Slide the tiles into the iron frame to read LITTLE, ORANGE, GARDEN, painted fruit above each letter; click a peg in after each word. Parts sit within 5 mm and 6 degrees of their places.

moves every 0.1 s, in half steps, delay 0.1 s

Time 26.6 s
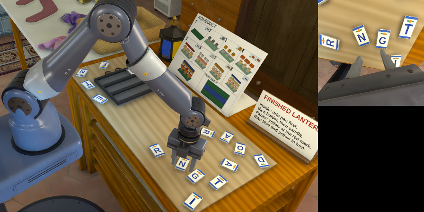C540 R533704414500600501589501455051e478581422

R530506408500522500500
R525516423500522500500
R518524445498520498500
R510526471498516498500
R505522486498512500500
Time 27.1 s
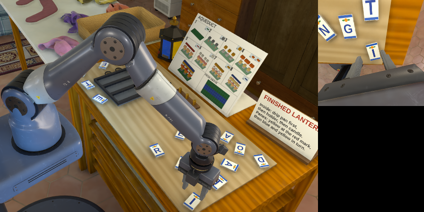C540 R540709393500600500579500438051e483589410

R502514496
hold
R498500502
hold
hold
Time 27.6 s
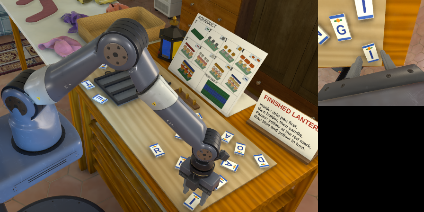C540 R541711392500600500576500436051e485592409

hold
hold
R498500502
hold
R498500502
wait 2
R498508500
R498520498500498500500
R498522498
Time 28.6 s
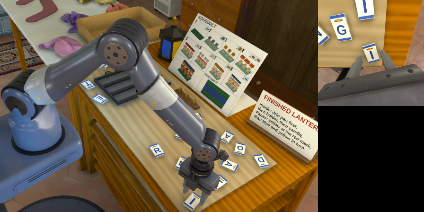C540 R541712393500600500577500436051e485592409

R498520500500498500489
R498512502
R500506502
hold
R498500500
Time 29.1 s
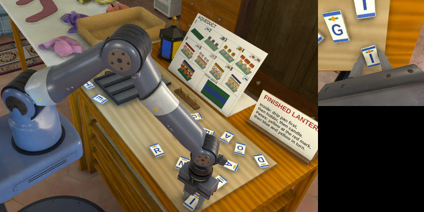C540 R541717393500600500577500437040e487595408

R498498500500500500460
R498498500
hold
hold
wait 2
R498486500
